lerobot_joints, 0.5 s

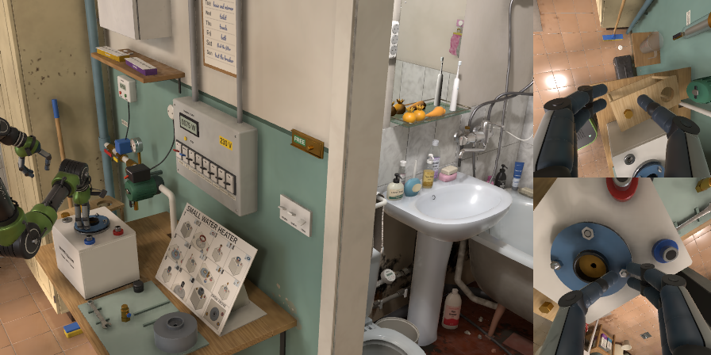R joints -32 11 95 11 -68 163, 513 70 240, 0 0 -100, -67 -74 0, 11, tips 0 -14 145, 12 14 146, -12 14 146. L joints 33 6 111 37 -75 121, 550 439 322, 31 14 -94, 87 -44 22, 42, tips 0 30 146, 12 -28 146, -12 -29 147. Torso joints 841. Base. Camera -408 -1610 1207, 68 62 -40, 67 -74 1
{"right_j1.pos": -31.7, "right_j2.pos": 11.5, "right_j3.pos": 95.0, "right_j4.pos": 11.2, "right_j5.pos": -67.9, "right_j6.pos": 163.5, "right_grip.pos": 9, "right_thumb_x.pos": 0.0, "right_thumb_y.pos": -14.2, "right_thumb_z.pos": 145.3, "right_index_x.pos": 11.5, "right_index_y.pos": 14.4, "right_index_z.pos": 146.4, "right_middle_x.pos": -11.5, "right_middle_y.pos": 13.8, "right_middle_z.pos": 146.3, "left_j1.pos": 32.8, "left_j2.pos": 6.2, "left_j3.pos": 110.9, "left_j4.pos": 36.8, "left_j5.pos": -75.3, "left_j6.pos": 120.6, "left_grip.pos": 33, "left_thumb_x.pos": 0.0, "left_thumb_y.pos": 30.0, "left_thumb_z.pos": 145.6, "left_index_x.pos": 11.5, "left_index_y.pos": -28.5, "left_index_z.pos": 146.4, "left_middle_x.pos": -11.5, "left_middle_y.pos": -28.9, "left_middle_z.pos": 146.6, "t1.pos": 841.2, "forward.pos": 0.0, "left.pos": 0.0, "turn_left.pos": 0.0}

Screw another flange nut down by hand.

{"right_j1.pos": -26.5, "right_j2.pos": 17.7, "right_j3.pos": 86.2, "right_j4.pos": 37.5, "right_j5.pos": -89.5, "right_j6.pos": 112.5, "right_grip.pos": 11, "right_thumb_x.pos": 0.0, "right_thumb_y.pos": -16.6, "right_thumb_z.pos": 145.6, "right_index_x.pos": 11.5, "right_index_y.pos": 14.3, "right_index_z.pos": 146.3, "right_middle_x.pos": -11.5, "right_middle_y.pos": 14.8, "right_middle_z.pos": 146.7, "left_j1.pos": 32.8, "left_j2.pos": 6.2, "left_j3.pos": 110.9, "left_j4.pos": 36.8, "left_j5.pos": -75.3, "left_j6.pos": 120.6, "left_grip.pos": 33, "left_thumb_x.pos": 0.0, "left_thumb_y.pos": 29.9, "left_thumb_z.pos": 145.0, "left_index_x.pos": 11.5, "left_index_y.pos": -28.7, "left_index_z.pos": 146.4, "left_middle_x.pos": -11.5, "left_middle_y.pos": -29.0, "left_middle_z.pos": 146.7, "t1.pos": 841.2, "forward.pos": 0.1, "left.pos": 0.0, "turn_left.pos": 0.0}
